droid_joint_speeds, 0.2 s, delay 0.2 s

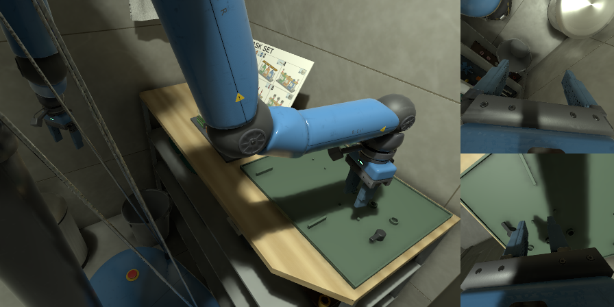R joints 28 10 80 1 -90 7, 449 -406 808, 0 1 -100, 57 82 1, 36. L joints 78 -3 71 0 -68 -61, 144 510 682, 0 0 -100, -30 95 0, 94. Torso joints 757. Base. Camera -111 -480 1290, 61 51 -61, 66 -75 2

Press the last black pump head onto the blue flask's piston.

[0.24, 0.24, -0.52, 0.00, 0.28, -0.24, 0.62, 0.00, 0.01, -0.01, 0.00, 0.00, 0.00, 0.00, 0.000, 0.000, 0.000, 0.00]
